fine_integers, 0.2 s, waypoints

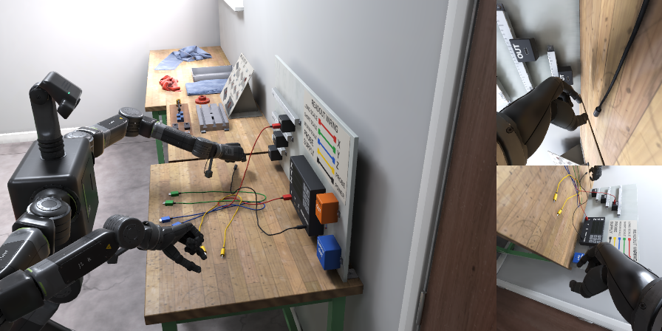R 374 -321 193, 67 -24 -70, 34 94 0, 19, tips 15 23 124, 15 71 126, 7 44 74, -10 41 66, -21 39 59. L 589 528 43, 28 74 -61, -96 28 -9, 13, tips 15 -27 124, 15 -67 126, 6 -44 74, -10 -40 66, -21 -39 60. Base. Camera 363 -1252 908, 13 89 -44, 99 -16 -3
37446,-32076,19258,4142,23226,-1681,1909,1531,2322,12422,1532,7110,12571,658,4352,7371,-1016,4065,6567,-2117,3915,5920,58945,52826,4341,-14193,18070,5856,1329,1454,-2698,12432,1520,-6694,12555,638,-4360,7419,-971,-3985,6629,-2105,-3918,5954,0,0,0

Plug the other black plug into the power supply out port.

37415,-32054,19279,4143,23221,-1683,1882,1555,2386,12427,1527,7105,12568,652,4345,7310,-1020,4072,6559,-2087,3905,5926,57816,53156,2186,-14044,18164,5756,1330,1466,-2681,12433,1521,-6612,12559,631,-4370,7439,-976,-3976,6624,-2160,-3922,5901,-3,18,-1
